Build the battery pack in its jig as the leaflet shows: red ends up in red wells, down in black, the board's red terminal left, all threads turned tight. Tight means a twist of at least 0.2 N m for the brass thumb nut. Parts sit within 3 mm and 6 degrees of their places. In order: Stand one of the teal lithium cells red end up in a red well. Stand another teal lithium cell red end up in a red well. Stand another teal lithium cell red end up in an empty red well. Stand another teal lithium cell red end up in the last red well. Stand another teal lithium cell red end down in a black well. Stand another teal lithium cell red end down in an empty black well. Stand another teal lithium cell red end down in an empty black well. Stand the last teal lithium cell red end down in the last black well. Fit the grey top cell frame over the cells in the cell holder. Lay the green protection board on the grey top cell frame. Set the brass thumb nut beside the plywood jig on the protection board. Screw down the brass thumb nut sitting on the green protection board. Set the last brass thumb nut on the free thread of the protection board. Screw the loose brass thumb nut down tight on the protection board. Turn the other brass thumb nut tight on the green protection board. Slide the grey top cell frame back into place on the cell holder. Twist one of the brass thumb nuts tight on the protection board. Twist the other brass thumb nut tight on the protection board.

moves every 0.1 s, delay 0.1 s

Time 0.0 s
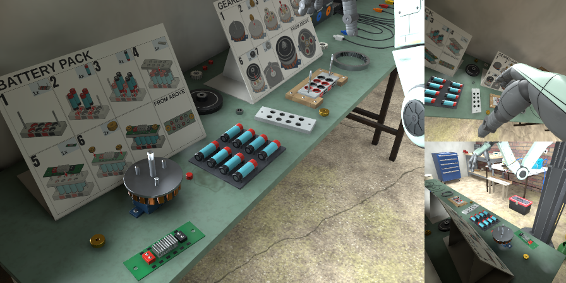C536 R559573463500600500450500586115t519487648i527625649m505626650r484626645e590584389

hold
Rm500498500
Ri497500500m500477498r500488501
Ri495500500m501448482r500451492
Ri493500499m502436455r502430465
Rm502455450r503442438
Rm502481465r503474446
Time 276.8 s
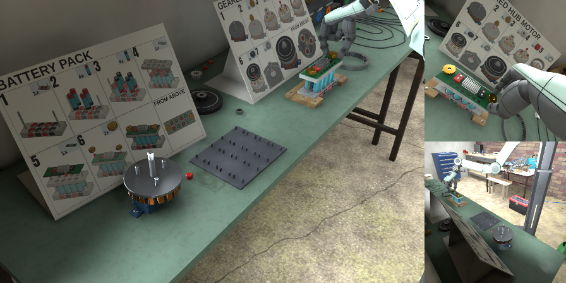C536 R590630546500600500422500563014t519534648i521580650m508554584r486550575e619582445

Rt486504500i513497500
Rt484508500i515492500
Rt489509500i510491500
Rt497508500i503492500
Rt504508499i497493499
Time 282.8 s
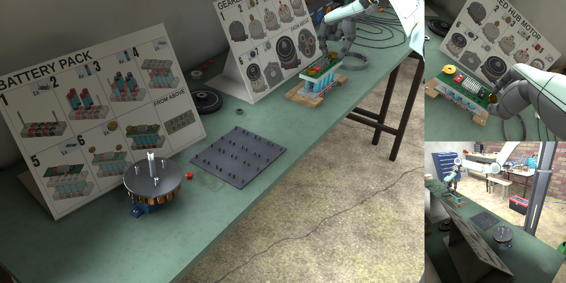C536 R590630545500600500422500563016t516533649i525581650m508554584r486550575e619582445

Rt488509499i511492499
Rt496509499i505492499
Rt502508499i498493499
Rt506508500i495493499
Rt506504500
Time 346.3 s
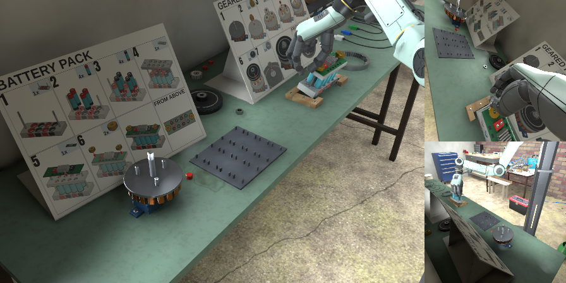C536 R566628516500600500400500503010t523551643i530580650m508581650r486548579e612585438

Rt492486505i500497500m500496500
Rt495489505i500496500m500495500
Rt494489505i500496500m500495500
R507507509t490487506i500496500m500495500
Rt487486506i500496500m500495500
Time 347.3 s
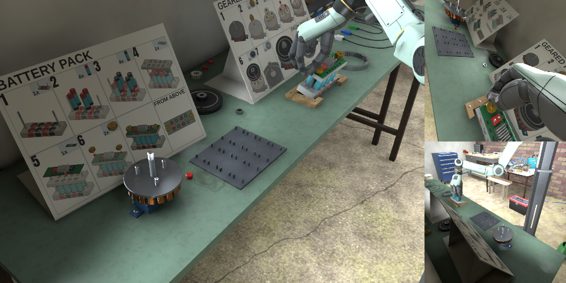C536 R567629517500600500400500503000t533558644i531573651m508576650r486548579e613585439

Ri500491499
Rt486491503
Rt487497501i498492497m500497499r500500499
Rt488507497i496487495m500491497r500500497
Rt490517491i495482493m499487495r500500496
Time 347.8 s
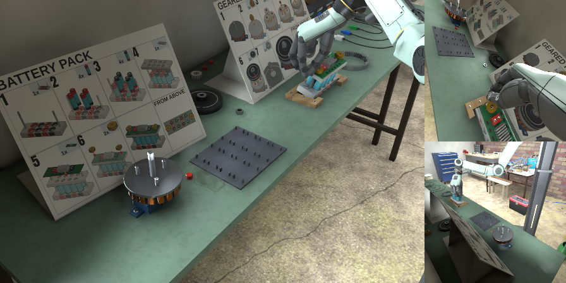C536 R567630517500600500400500503000t533558646i533571652m508575650r486548579e613585439

Rt491519489i496480492m499486494r500500496
Rt491516491i497481493r500500497
Rt491508495i497485495m500495498r500500497
Rt489500499i498489497m500499500r500501497
Rt489492501i499493498m500502501r500501497
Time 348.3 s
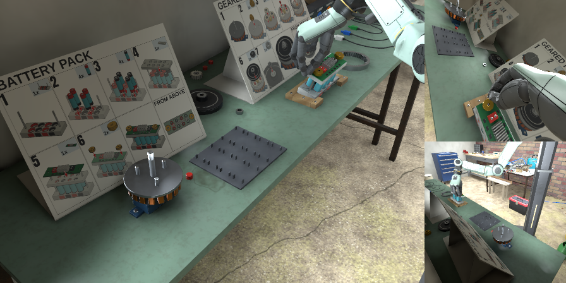C536 R568630519499600500400499502000t532561644i531572652m508569647r486548574e613584439

Rt489491502i500494499m500503501r500501497
Rt490502498i498489497m500497499r500501498
Rt492512492i496484494m500491496r500502498
Rt493514491i496483493m499490495
Ri497484494r500501498
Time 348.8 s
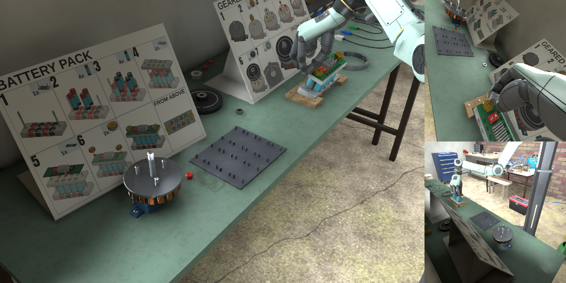C536 R568630518499600500400499502000t529561641i530571651m508570648r486551569e613584439

Rt493506496i499488496m500494497r500501497
Rt492499499i500492498m501498499
Rt491491502i500496500m501502501r500501497
Rt494494501i500496500m500501501r500501498
Rt498503499i499491497m500497499r500500501
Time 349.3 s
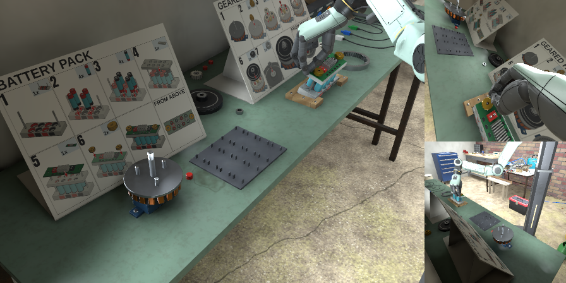C536 R568630519499600500400499502000t523559640i530570652m508569648r486552565e613584440

R500502499t500515495i497484494m499491496
R497501497t501516494i497484493
R496501498t501515495
R497501500t502515495i497485494
R496501501t499482507i501500500m501505503r500497506
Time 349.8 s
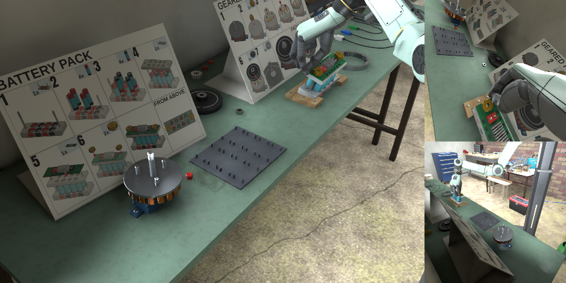C536 R567629519500600500400499502000t521562641i530567650m507566647r486552567e613584439

R496502501t499483507i501496500m501501503r500496513
R497503501t499487506m501499502
Rt498490504i499495499m500496500
R501501501500500500500t498494503m500495500
Rm500495500
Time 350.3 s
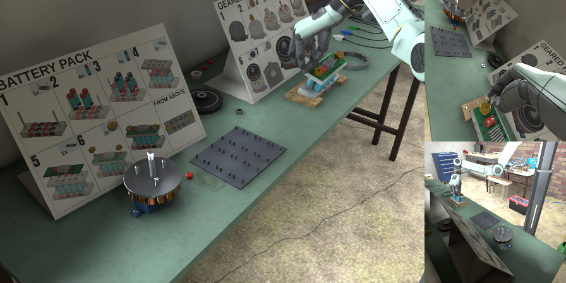C536 R566628519499600500400499502000t521553646i531565651m508566650r486548579e612584440

Rt499498502i500497499
Rt500501500i499495499m500497499
Rt501513495i498490496m499492495r500501497
R500502500t503525489i496485494m498486492r500500496
R499500501i496486494
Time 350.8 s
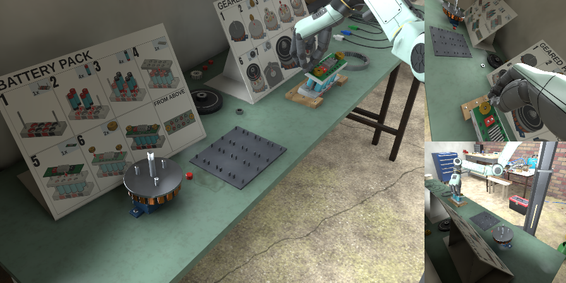C536 R566628519499600501400499503000t520552647i531561650m508561649r486549578e612584440

R498497501t502516493i497491496m500492496r500500497
R498492501t501507497i499495498m501496499r500500497
R499488500t500499499i500499499m501500500r500501497
R500488500t500497500i501500500m499501500r500501497
R500490500r500501497
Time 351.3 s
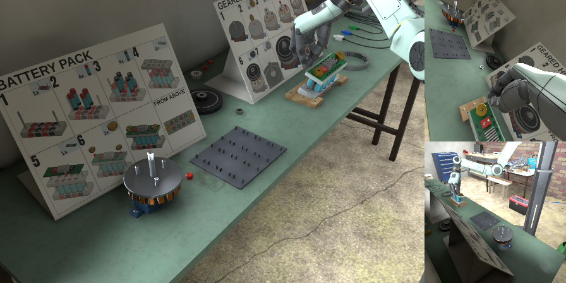C536 R565624520499600501400499502000t519551647i531562650m508561649r486549573e612583441

R500494500i500499500
Ri499499500r500500501
hold
Rt500501500
Rm501499500r500500501
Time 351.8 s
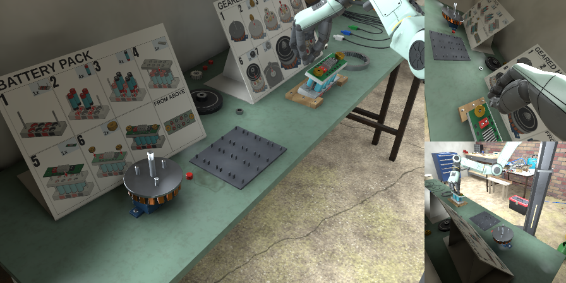C536 R565622520499600500400499502000t519549647i531562650m507562649r486550572e611583441

Ri499499499
hold
Rt500502500i500498499
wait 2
R502496501500501501500t500501500i499499500
R503493502500503501500t500491502i501509502m501510502r500499502
R505495502501505501500t500474502i503526502m501525502r500499505
R507499502501506502500t501466502i501534501m500535501r500499506
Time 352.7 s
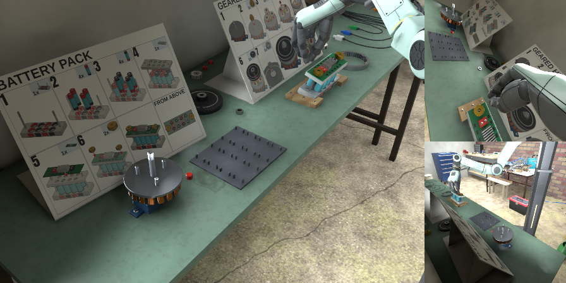C536 R566621520498600500400498504000t519549648i531564650m508564650r486549573e612583441

R507500502501506503500t500467500i500531499m499525499r500500505
R507500502501506502500t500480499i497519498m499519498
R507501502501506502500i498509498
R507501502500506502500t500497499
R507500502501506502500m500502500
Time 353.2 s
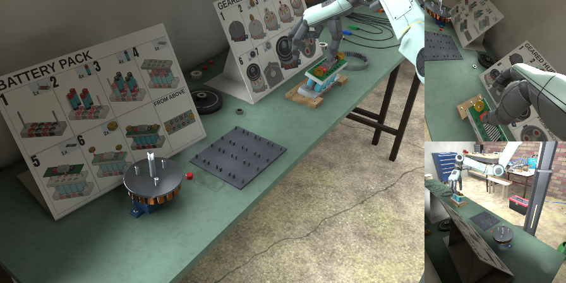C536 R569621521495600503401494516075t520509649i531603650m508603650r486549580e615586437

R507500502501506502500
R507501502501506503500
R507501503501506503500
R507501502501506502500
R507501502501506502500
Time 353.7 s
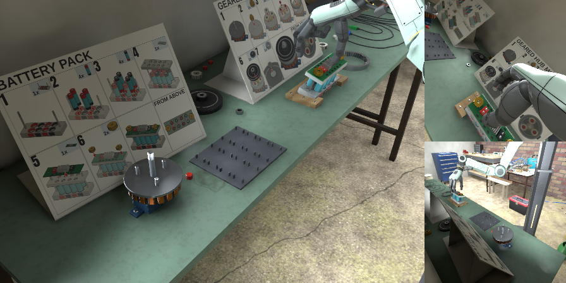C536 R573621523490599505404489527077t520508649i531604650m508604650r486549580e617588434

R507501502501506502500
R507500502501506502500
R507500502501506502500
R507501502501506502500
R506501502501506502500
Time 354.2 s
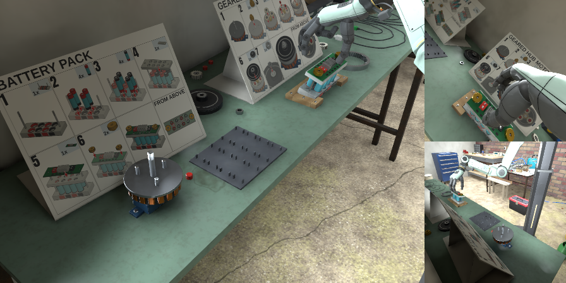C536 R577621524487599508409485538077t520508649i531604650m508604650r486549580e619589429

R506501502501506502500
R507501502501506502500
R507501502501506502500
R507500503501506503500
R507500502501506503500
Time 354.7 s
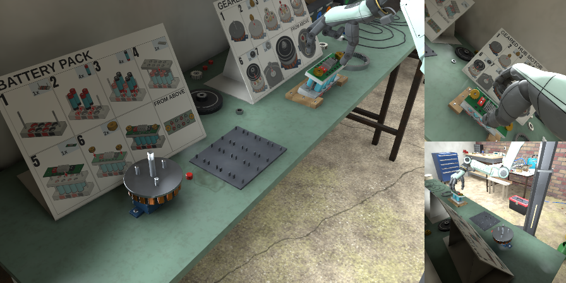C536 R580622526484598511415480548077t520508649i531604650m508604650r486549580e620591425

R507501502501506502500
R507501502501506502500
R507501502500506502500
R506502502500506502500
R503506502501504501500
